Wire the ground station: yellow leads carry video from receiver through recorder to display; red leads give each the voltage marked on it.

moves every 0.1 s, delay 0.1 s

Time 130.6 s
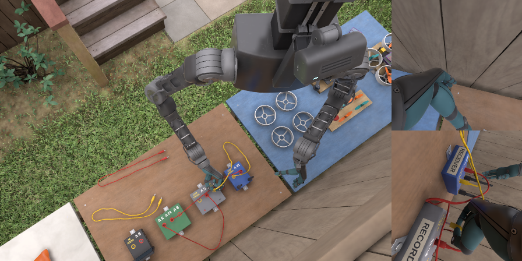C574 R518864276491532406600499490000t518537606i518558608m506545562r490544555e458789381 L601840288442578475421456543096t515512623i521394624m504394625r487393622e664805383

R500502500
R500502500
R500503500
R500504500
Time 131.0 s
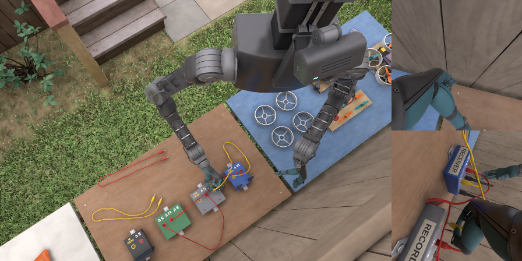C574 R518865276491531405600498490000t518537606i518558608m506545562r490544555e459790380 L601840288442578475421456543096t515512623i521394624m504394625r487393622e664805383

R500504500
hold
R500502500
hold
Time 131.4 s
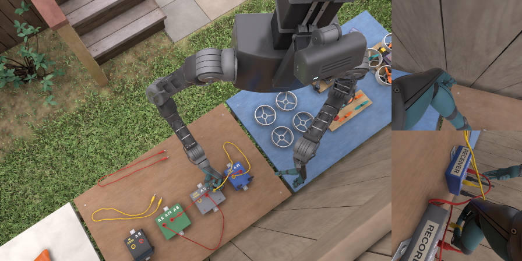C574 R518866276491531405600498490000t518537606i518558608m506545562r490544555e459790380 L601840288442578475421456543096t515512623i521394624m504394625r487393622e664805383

Rt502515491i503485491m500500501r500499500
Rt503518489i504482489
Rt503521486i504480486
Rt504523484i505478484
